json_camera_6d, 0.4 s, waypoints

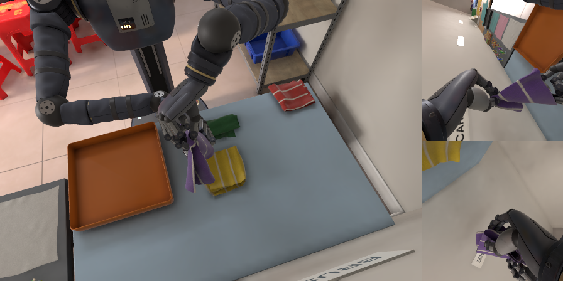R -39 34 668, 8 80 -60, 100 -9 1, 25, tips 15 27 125, 24 67 125, 6 67 125, -10 40 66, -21 39 60. L -52 3 513, 19 86 47, 96 -27 10, 0, tips 14 -34 125, 25 -47 125, 8 -49 126, -10 -43 56, -22 -42 51. Base. Camera 847, -3 -45 -89
{"right": {"position": [-0.039, 0.034, 0.668], "rotation": [0.049, 0.598, 0.800, 0.996, -0.090, 0.007], "gripper": 0.025, "thumb": [0.015, 0.027, 0.125], "index": [0.024, 0.067, 0.125], "middle": [0.006, 0.067, 0.125], "ring": [-0.010, 0.040, 0.066], "little": [-0.021, 0.039, 0.060]}, "left": {"position": [-0.052, 0.003, 0.513], "rotation": [-0.215, -0.434, 0.875, 0.957, -0.271, 0.100], "gripper": 0.000, "thumb": [0.014, -0.034, 0.125], "index": [0.025, -0.047, 0.125], "middle": [0.008, -0.049, 0.126], "ring": [-0.010, -0.043, 0.056], "little": [-0.022, -0.042, 0.051]}, "base": [0.000, 0.000, 0.000]}

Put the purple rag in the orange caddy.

{"right": {"position": [-0.039, 0.036, 0.666], "rotation": [0.049, 0.598, 0.800, 0.996, -0.091, 0.007], "gripper": 0.026, "thumb": [0.015, 0.026, 0.124], "index": [0.024, 0.067, 0.125], "middle": [0.006, 0.067, 0.125], "ring": [-0.010, 0.041, 0.066], "little": [-0.021, 0.039, 0.060]}, "left": {"position": [-0.052, 0.002, 0.513], "rotation": [-0.216, -0.440, 0.871, 0.957, -0.271, 0.100], "gripper": 0.000, "thumb": [0.016, -0.054, 0.119], "index": [0.021, -0.040, 0.121], "middle": [0.006, -0.040, 0.121], "ring": [-0.011, -0.042, 0.056], "little": [-0.021, -0.042, 0.051]}, "base": [0.000, 0.000, 0.000]}
